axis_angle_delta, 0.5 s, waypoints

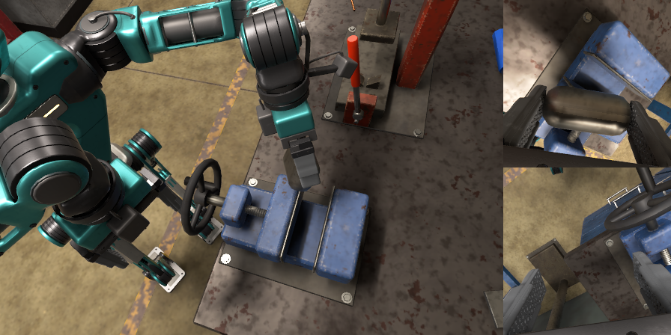R 411 10 241, 0 0 -100, 0 100 0, 94. L 514 253 199, 32 -11 -94, 70 -64 31, 84. Camera 659 40 680, -37 28 -89, 77 63 -13

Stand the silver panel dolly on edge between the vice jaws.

right position: -0.1 0.0 0.1; rotation: 0.77 -0.61 0.18 0.1
left position: 5.8 -6.0 -0.9; rotation: 0.72 -0.13 -0.68 34.5; gripper: 6.0
